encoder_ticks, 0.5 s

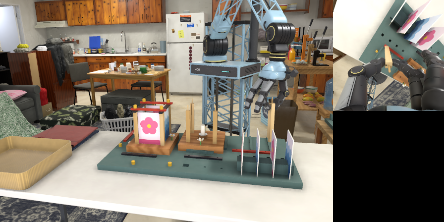R joints -49 43 2 88 -6 49 83, 546 576 244, 5 -2 -100, 88 -47 5, 11, tips 0 -18 175, 30 95 176, 0 16 177, -30 95 176. Torso joints 607. Base. Camera 1642 989 542, -71 -64 -27, -66 75 -3
1487,2533,2073,3044,1985,2607,2987,11,0,-18,175,30,95,176,0,16,177,-30,95,176,607,0,0,2048

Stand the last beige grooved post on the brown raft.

1617,2461,2188,3169,1903,2550,2566,0,0,6,164,30,95,176,0,-21,157,-30,95,176,607,0,0,2048
